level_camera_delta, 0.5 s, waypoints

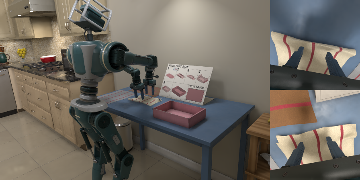R 92 527 1714, -2 100 -3, 72 -1 -69, 60. L 3 528 1621, 10 99 11, -71 0 70, 60. Base. Camera 1374, -2 28 96, 100 7 0

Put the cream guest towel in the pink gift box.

R503532497500504500500 L500531499500504500500 B500500500
